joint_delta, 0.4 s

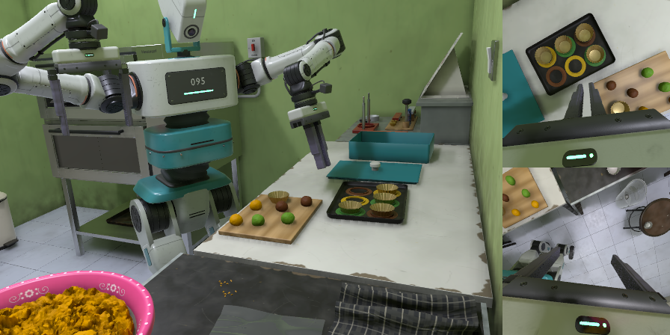R joints 133 70 -99 107 -65 115 -139, 358 -362 293, 0 0 -100, 0 -100 0, 128. L joints 115 41 -115 113 -93 74 -95, 488 193 112, 29 8 -95, 26 -97 0, 15. Torso joints 328. Base. Camera 1327 -592 438, -81 52 -28, 56 83 -7

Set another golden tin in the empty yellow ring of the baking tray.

L481374540538504519664500 B500500500
